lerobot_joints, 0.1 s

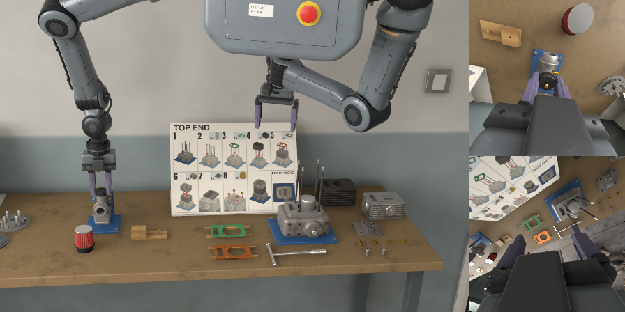R joints 16 -6 -53 89 35 -106 19, 386 65 332, 0 0 -100, 0 -100 0, 94. L joints 6 72 -65 79 -30 -8 -72, 205 549 135, -1 0 -100, -36 93 0, 34. Torso joints 757. Base. Camera -1300 -180 927, 90 20 -38, 23 -97 3
{"right_j1.pos": 15.9, "right_j2.pos": -5.7, "right_j3.pos": -53.3, "right_j4.pos": 89.4, "right_j5.pos": 35.3, "right_j6.pos": -106.4, "right_j7.pos": 18.8, "right_grip.pos": 100, "left_j1.pos": 6.0, "left_j2.pos": 71.8, "left_j3.pos": -65.4, "left_j4.pos": 79.1, "left_j5.pos": -30.0, "left_j6.pos": -8.4, "left_j7.pos": -72.3, "left_grip.pos": 36, "t1.pos": 757.3, "forward.pos": 0.0, "left.pos": 0.0, "turn_left.pos": 0.0}

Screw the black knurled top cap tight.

{"right_j1.pos": 16.0, "right_j2.pos": -5.8, "right_j3.pos": -53.3, "right_j4.pos": 89.3, "right_j5.pos": 35.2, "right_j6.pos": -106.4, "right_j7.pos": 18.8, "right_grip.pos": 100, "left_j1.pos": 9.0, "left_j2.pos": 72.4, "left_j3.pos": -69.7, "left_j4.pos": 79.2, "left_j5.pos": -28.5, "left_j6.pos": -7.7, "left_j7.pos": -97.8, "left_grip.pos": 0, "t1.pos": 757.3, "forward.pos": -0.1, "left.pos": -0.1, "turn_left.pos": 0.0}
